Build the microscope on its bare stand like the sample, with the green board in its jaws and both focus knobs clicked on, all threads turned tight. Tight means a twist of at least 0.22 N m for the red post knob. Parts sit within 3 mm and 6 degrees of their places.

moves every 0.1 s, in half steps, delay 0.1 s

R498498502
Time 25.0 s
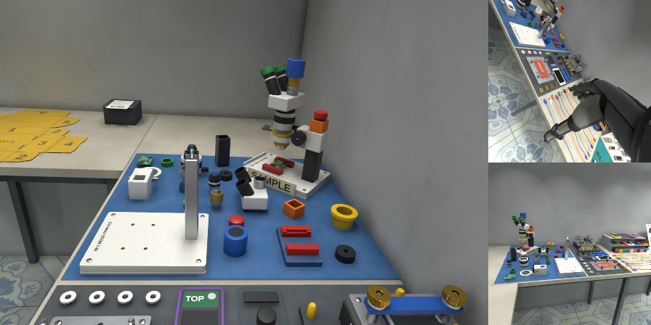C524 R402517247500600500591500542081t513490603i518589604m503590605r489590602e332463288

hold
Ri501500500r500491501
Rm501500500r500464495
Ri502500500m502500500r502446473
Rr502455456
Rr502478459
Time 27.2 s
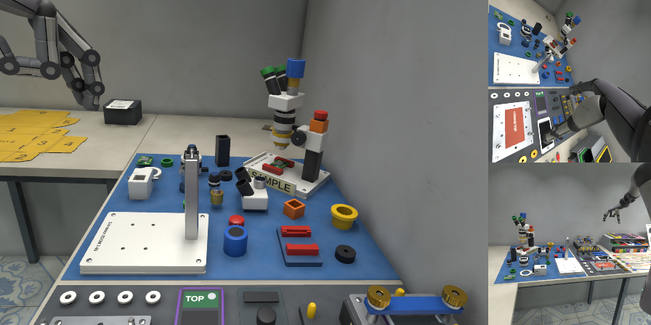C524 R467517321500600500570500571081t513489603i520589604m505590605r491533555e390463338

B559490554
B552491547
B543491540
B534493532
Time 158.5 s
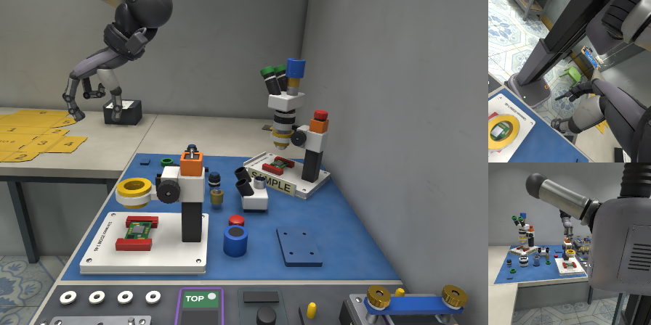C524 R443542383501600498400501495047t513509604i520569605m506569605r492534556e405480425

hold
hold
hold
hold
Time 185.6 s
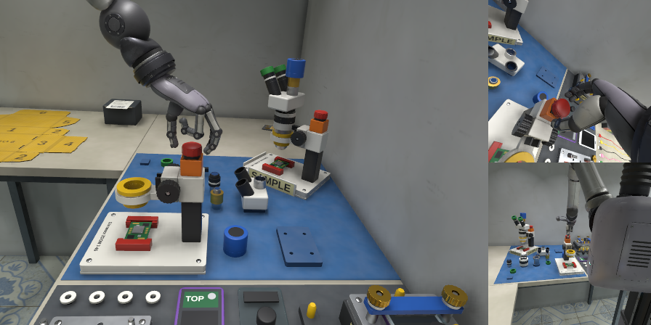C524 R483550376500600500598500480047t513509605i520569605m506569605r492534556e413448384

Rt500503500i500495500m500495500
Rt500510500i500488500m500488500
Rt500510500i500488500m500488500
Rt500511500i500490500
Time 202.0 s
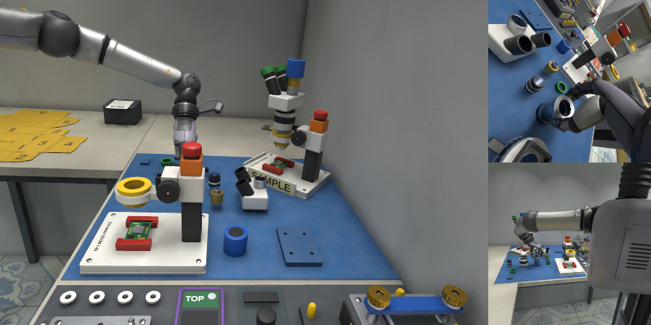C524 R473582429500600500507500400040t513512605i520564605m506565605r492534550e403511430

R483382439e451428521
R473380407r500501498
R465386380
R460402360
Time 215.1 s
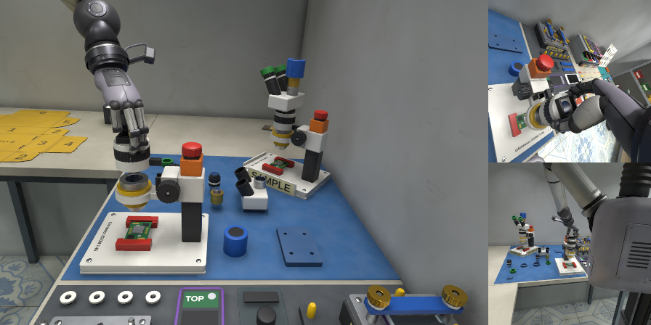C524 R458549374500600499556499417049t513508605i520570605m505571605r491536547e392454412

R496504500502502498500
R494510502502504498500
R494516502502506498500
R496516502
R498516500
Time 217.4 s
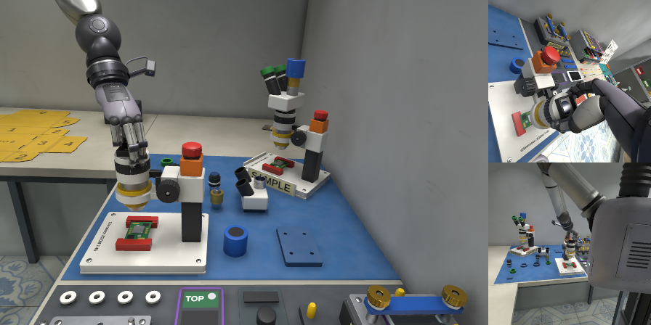C524 R458555375501600500554500416049t513508605i520570605m505571605r491536547e395458415

R498502498t500514498i499493499m500494499
Rt500505500i500497500m500498500
Rt500499500i500501500m500501500
Rt500498500i500502500m500502500
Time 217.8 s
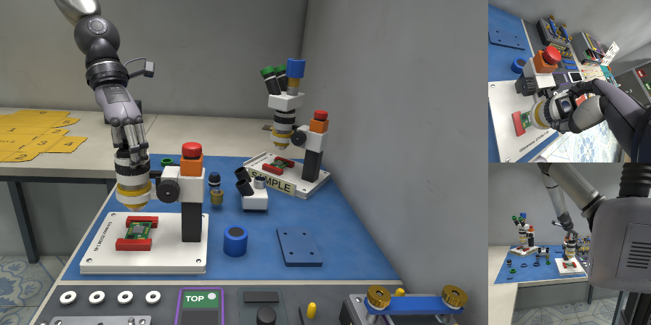C524 R458555375501600500556500417051t512508605i520570605m505571605r491536547e395458415

Rt500497500i500503500m500503500
Rt500496500i500504500m500504500
hold
Ri500503500r500499504
R498496500t500496500i500505500m500504500r501498505
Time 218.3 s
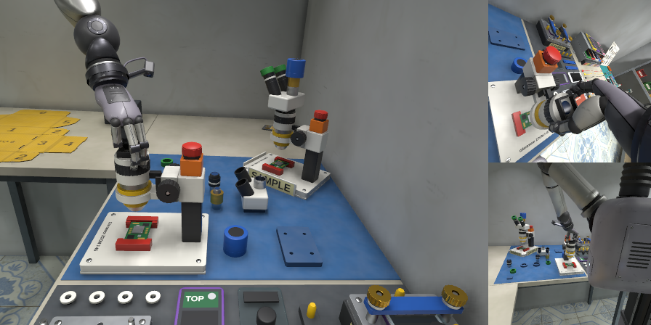C524 R458555375501600500556500417060t512503605i520575605m505576605r491536548e395458415

R498480500t500496500i500505500m500504500r501498506
R498462500t500496500m500504500r500499505
R498448506500496500500t500496500i500503500m500504500
R499444516500492500500r500500502e465466474
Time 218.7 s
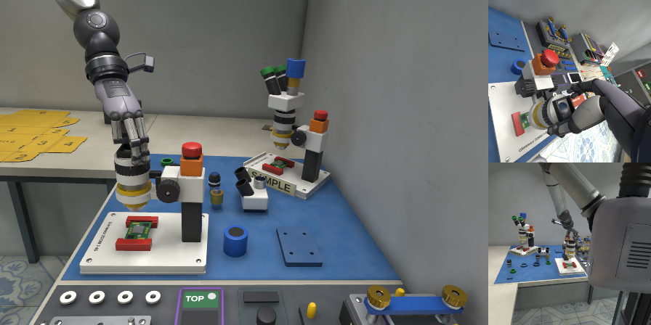C524 R458551375501600501556500417070t512498605i520580605m505580605r491534554e393455413

R511460548500480500500
R524480581500466500500
R548508614500450500500
R567528633500438500500
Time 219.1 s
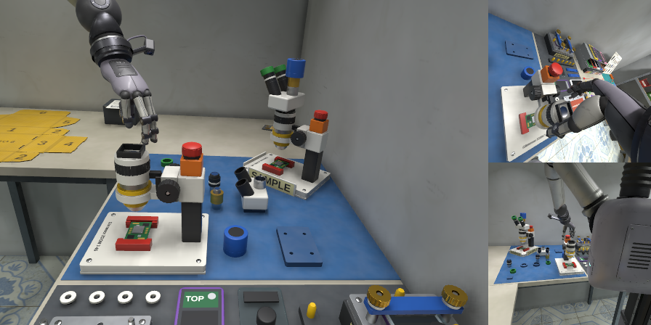C524 R462546385501600501569500427073t512496605i520582605m505582605r492534555e389453412

R589546635500432500500
R607556628500428500500
R624566613500428500500
R637570599500428500500
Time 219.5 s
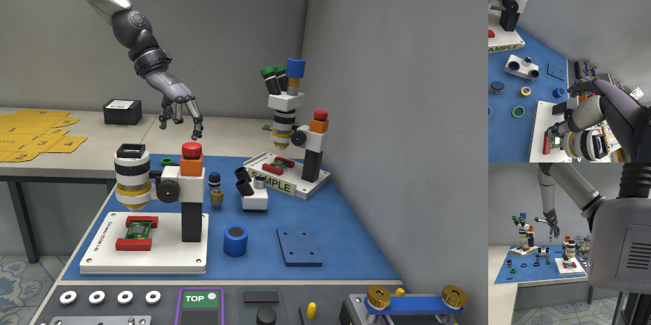C524 R478555407500600500591500459073t512496605i520582605m505582605r492534555e401460414

R648576578500430498500
R649578558502434498500
R636574535502446498500
R615564516502458498500
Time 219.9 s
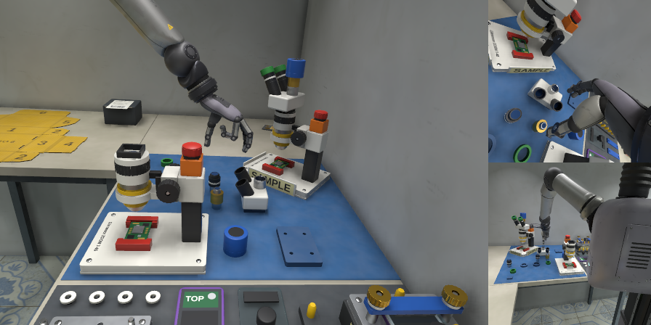C524 R502568418499600500600501495073t512496605i520582605m505582605r492534555e424474405

R582550502502474498500
R552538495
R528526495
R512516497500498498500
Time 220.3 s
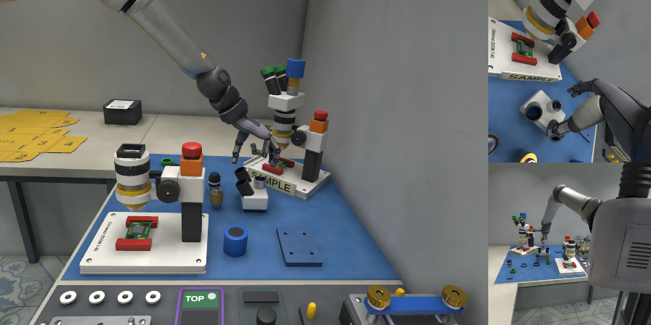C524 R513575419500600500600500507073t512496605i520582605m505582605r492534555e434485397

R504508498
R500504498
hold
hold
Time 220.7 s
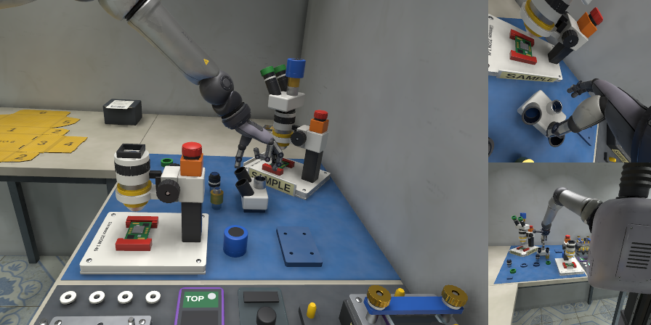C524 R514577418500600500600500507073t512496605i520582605m505582605r492534555e435487397

hold
R498512498
R498530498
R498546498
R498556498
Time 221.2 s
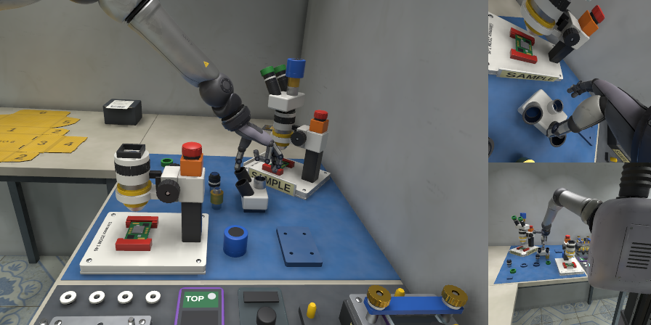C524 R514580418500600500600500507073t512496605i520582605m505582605r492534555e435490397

R498556498
R498552498t500503500i500495500m500496500
R498538500t500511500i500488500m500488500
R498526500i500488500m500488500
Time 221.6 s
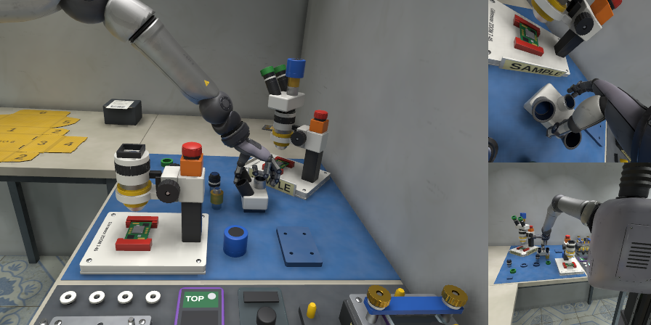C524 R514589418500600500600500507069t512498605i520579605m505580605r492534555e436497398

Rt500510500i500495500m500493500
Rt500498500m500499500
Rt500505500i499496500m500497499
Rt501513500i499492500m500493499r500500498
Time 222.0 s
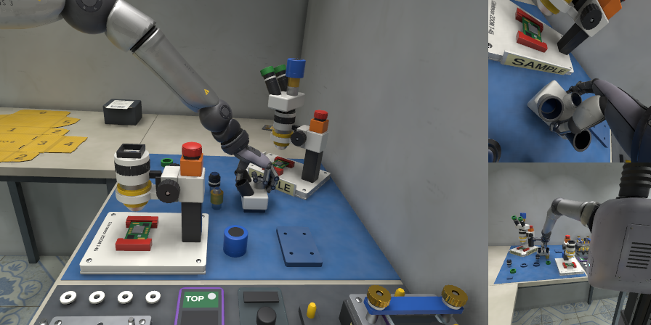C524 R514591418500600500600500507056t512504605i520573605m505573605r492534555e436499398

Rt501519499i499490500m500491499
Rr500500497
Rt501518498i499489499m500490498
Rr500500498
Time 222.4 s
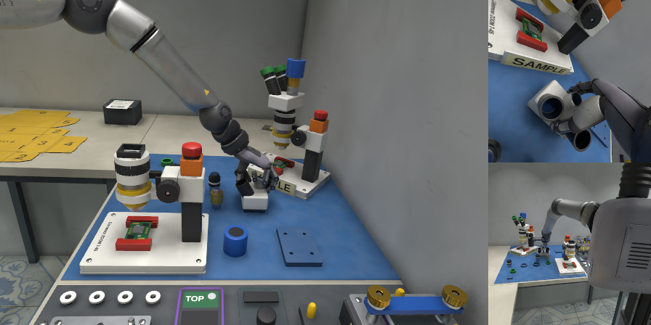C524 R514591418500600500600500507053t513506605i520571605m506571605r492534552e436499398

R498490500r500500498
R498472500m499490499r500500498
R498442500
R498408502i500491500m500491499r500500498
R496382500
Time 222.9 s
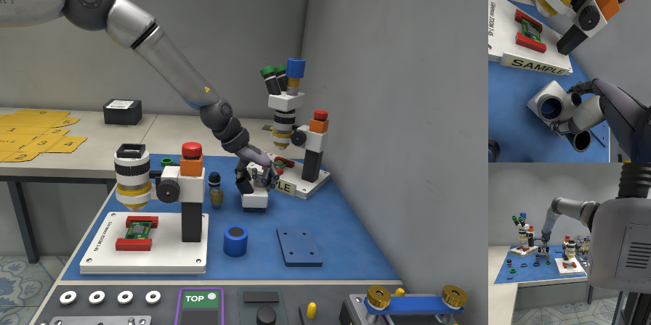C524 R514587418500600500600500507053t513505605i520571605m505571605r492534550e436493398

R496368498e487404473
R496368498r500501499e486410469
R496376496e486420465
R498394498e486438471
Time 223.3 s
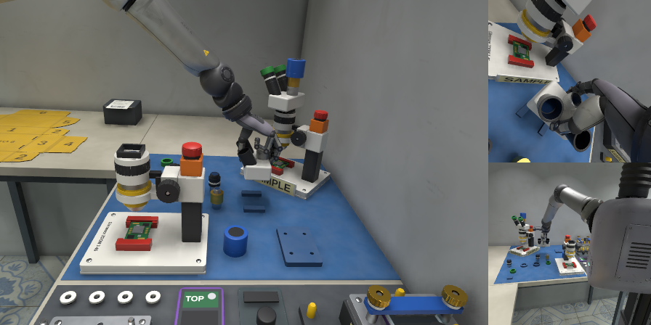C524 R514567418500600500600500507053t513505605i521571606m506571605r492534548e433478394

R498418498e489456477
R498444498r500501499e493474484
Re498488492
R496484500
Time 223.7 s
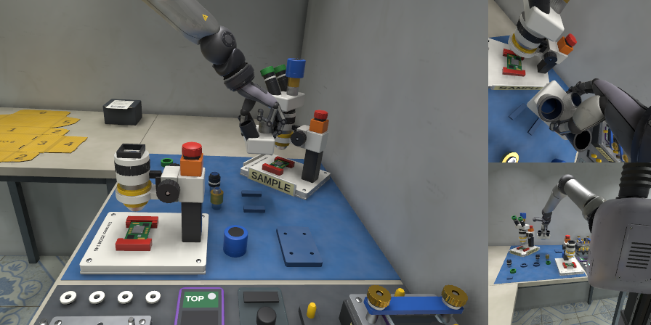C524 R514555418500600500600500507053t513505605i521571606m506571605r492535548e431472391

hold
hold
hold
B499500499
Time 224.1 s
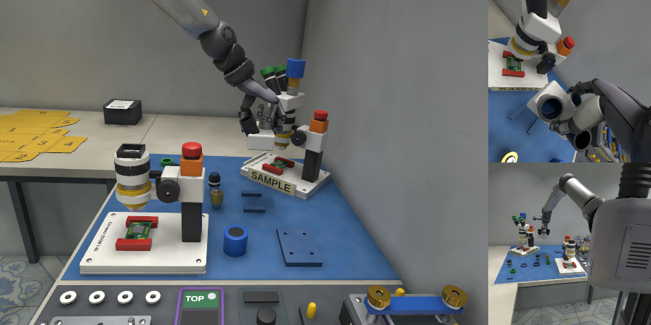C524 R514554418500600500600500507053t513505605i521571606m506571605r492536547e431472391

B492500492
B479500479
B463501463
B450502450
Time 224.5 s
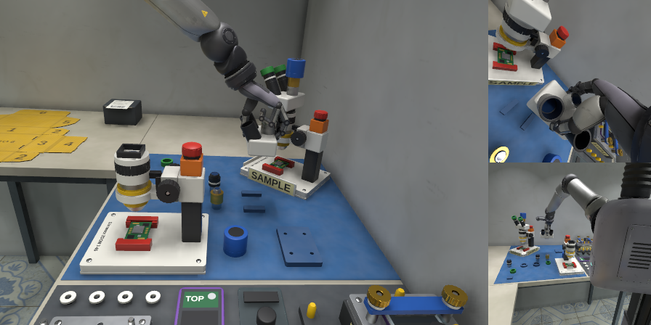C524 R516555402500600499600500502053t513505605i521571606m506571605r492536547e430471378

B442503442
R494492496 B439503439
B441503441
B448503447
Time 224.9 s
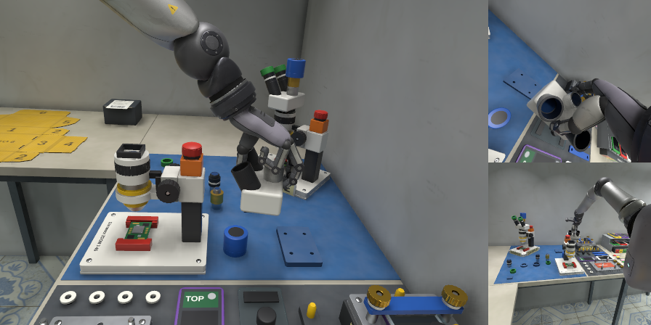C524 R512554345500600500599500485053t513505605i521571606m506571605r492536547e424472338

B458502457
B472501470
B487501486
hold
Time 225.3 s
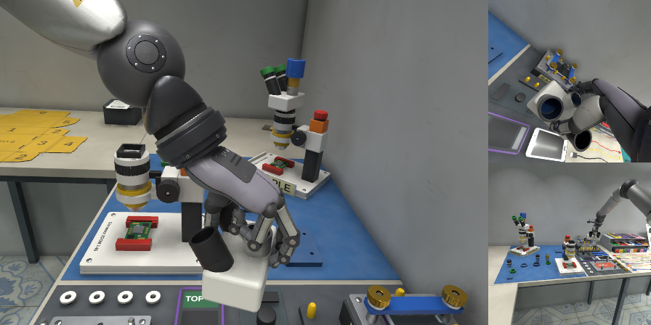C524 R505554315501600500597500475053t512505605i521571606m506571605r492536547e418472317

hold
hold
hold
hold
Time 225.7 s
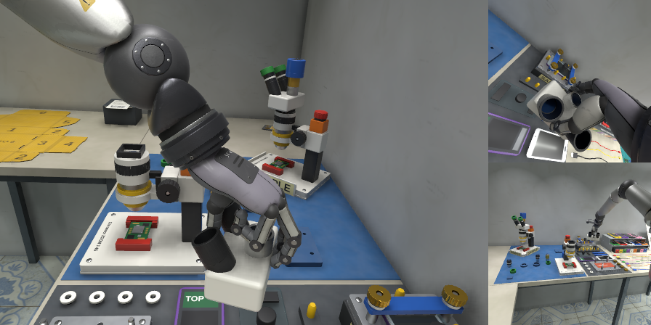C524 R506554318500600500597500476053t512505605i521571606m506571605r492536547e418472317

hold
hold
hold
R489486511
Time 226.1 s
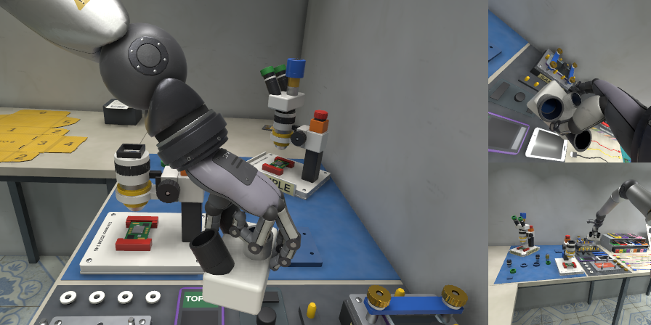C524 R506554317500600500597500476053t512505605i521571606m506571605r492536547e418472317

R475476523500498500500
R455462549500494500500
R436452572500490500500
R417446595500486500500
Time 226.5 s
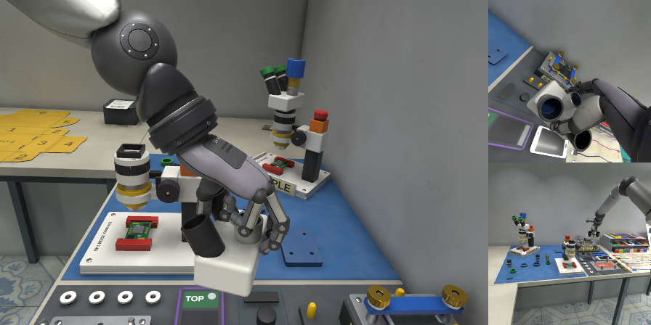C524 R501550323500600500598500478053t512505605i521571606m506571605r492536547e414466321

R404442609500482500500
R396444618500480500500
R392446622500480500500
R390448622500480500500
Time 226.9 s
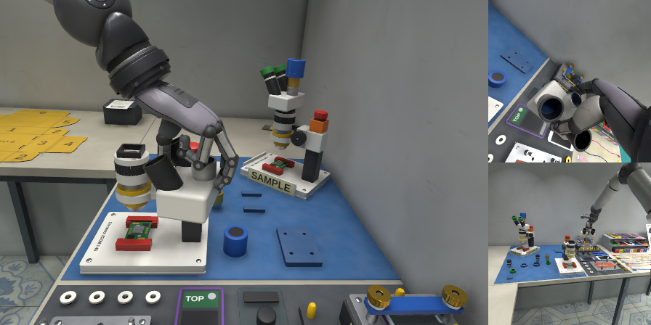C524 R485542342501600500599499488053t512505605i521571606m506571605r492536547e401455332

R390452624500480500500
R392458622500480500500
R398468616500480500500
R411480599500482500500
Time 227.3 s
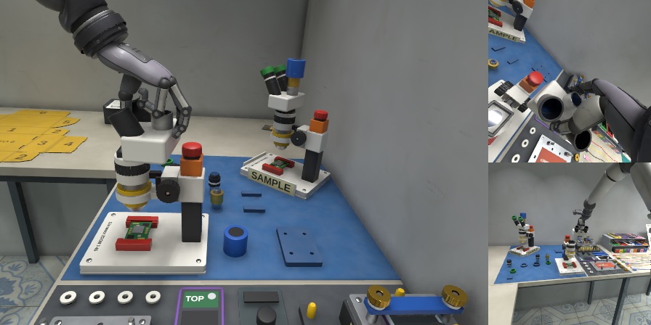C524 R469535362501600500600499500053t513505605i521571606m506571605r492536547e387449341

R428492580500486500500
R451502555
R468510534500496502500
R483510517
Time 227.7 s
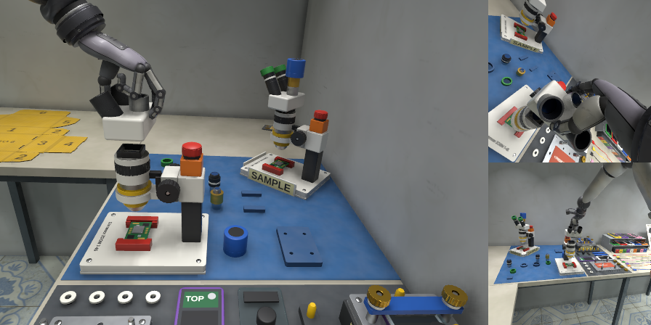C524 R459536373501600500600499506053t513505605i521571606m506571605r492536547e380448346

R490508509
hold
Rt502519499i499491499
R496496500
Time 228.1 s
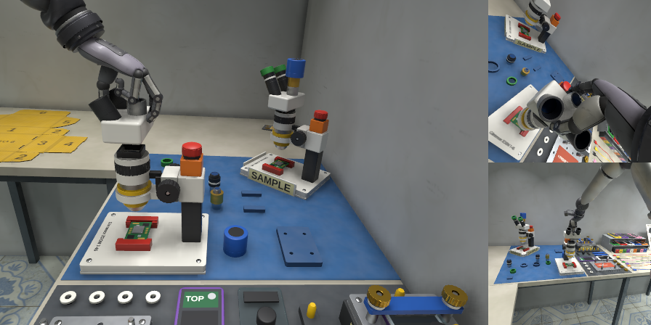C524 R459537375501600500600499506053t513505605i521571606m506571605r492536547e380449348

hold
hold
R496502498500500498500
R494510498
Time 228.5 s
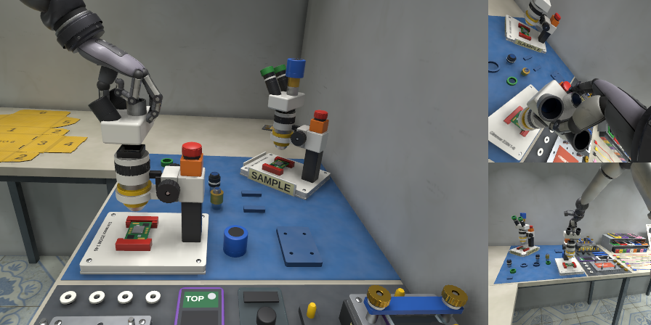C524 R459538375501600500600499506053t513505605i520571605m506571605r492536547e380449348

R494516498
R496516500
R496514500
R496510500
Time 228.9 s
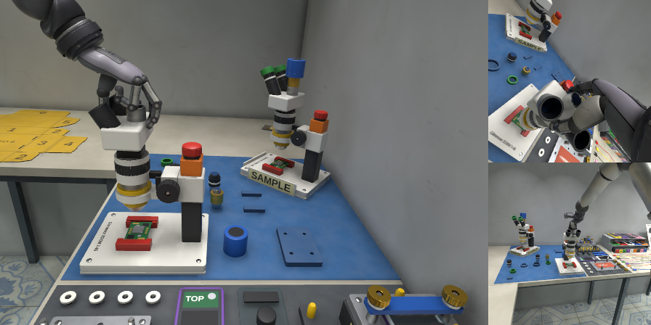C524 R458541375501600500600499506053t513505605i520571605m506571605r492536547e380451350

hold
hold
hold
Rt500519498m499491498
hold
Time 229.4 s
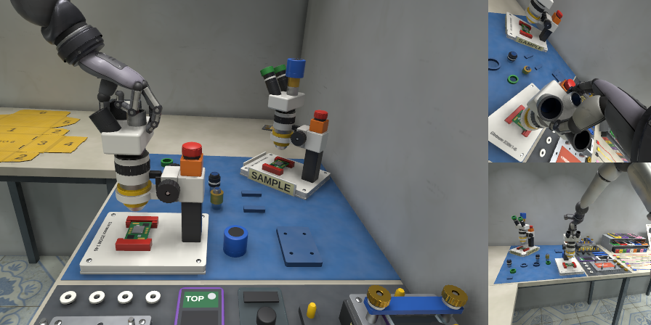C524 R458542375501600500600499506053t513505605i520571605m506571605r492536547e380451351

hold
R498502498500498500500
R498508496t500514499i500493499m500493499
R498510496t500505500i500498500m500498500
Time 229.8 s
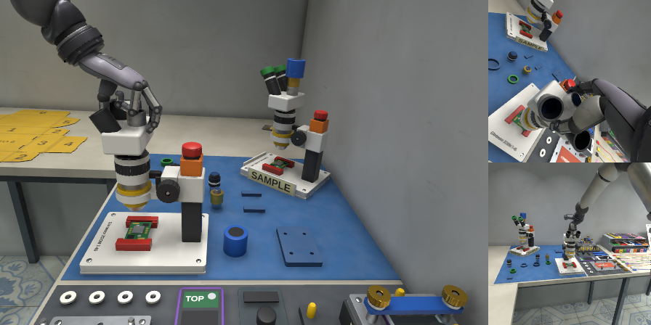C524 R458542375501600500600499507053t513505605i520571605m505571605r492536547e380452351

Rt500499500i500501500m500501500
R498498498t500498500i500502500m500502500
Rt500497500i500503500m500503500
Rt500496500i500504500m500504500
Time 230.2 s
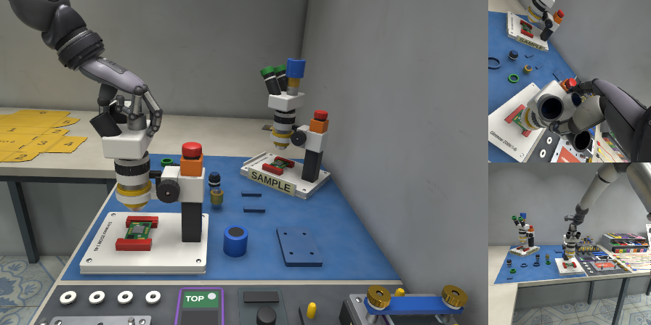C524 R458543374501600500600499507057t513503605i520573605m505573605r492536547e381452351

hold
Rt500499500i500504500m500504500r500499503
R496496500t500498500i500505500m500506500r500499504
R496484500t500498500r500500505
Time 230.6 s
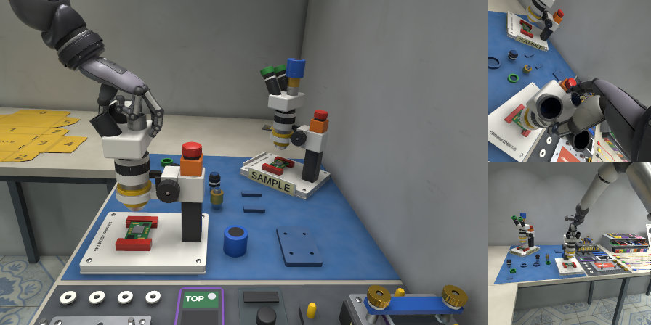C524 R458543374501600500600499507065t513500605i521577605m505577605r492535548e381452351

R496468500t500504500i499495500m500495500r500499506
R496440500t500511500i499488500m500488500e496470458
R496418500t500511500e491462444
R498406500t500501500i500500499m500499500e489460441
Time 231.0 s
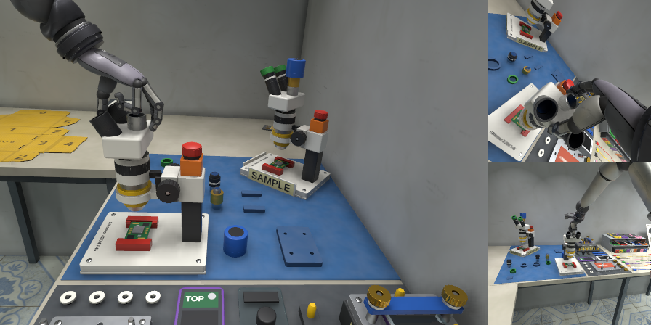C524 R458538374501600500600499507054t513505605i520572606m505572606r492534555e380448346

R498410500t500507500i500497500m500497499r500500499e485466449
R498426500t500515498i500493499m500493498r500500497e488476461
R498446500t500501500i500497500m500497500r500500501e491484472
R498468500t500501500i500498500m500498500r500500501e495492484
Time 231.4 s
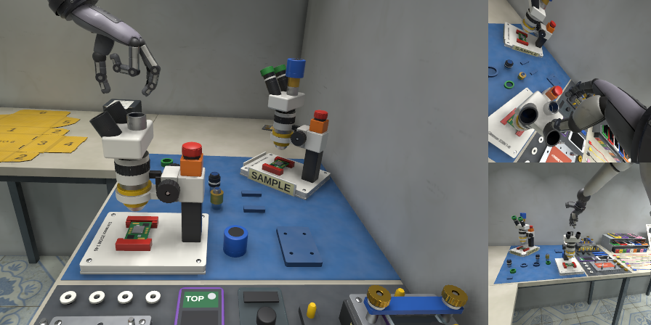C524 R458524374501600500600499507038t513515604i520566605m505566604r492534554e378443339

Rt500495500i500502500m500502501r500500502e498496492
R496494500t500498500i500501500
hold
hold
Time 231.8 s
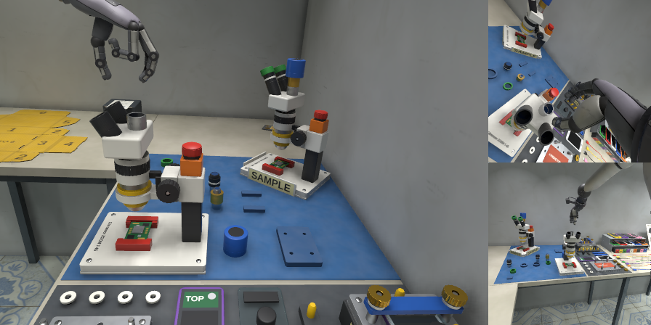C524 R458521374501600500600499507043t513511605i520567605m505567605r492534555e377443338

hold
B502498500
B509491500
B519482500
R506504504500498502500 B528472500
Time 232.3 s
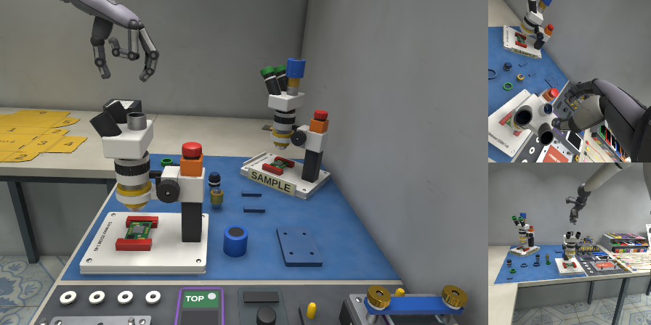C524 R460521374502600500600498507044t513511605i520567605m505567605r492534555e382443339

B536465501
R508504504 B542459501
B546456501
B547454500
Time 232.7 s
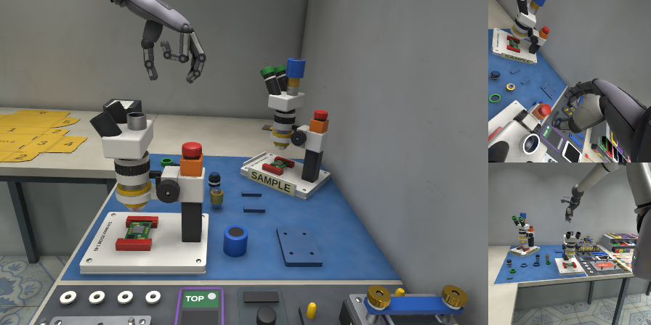C524 R482521380501600500600499508044t513511605i520567605m505567605r492534555e405443344

B546455501
B543458501
B537464501
B529471500
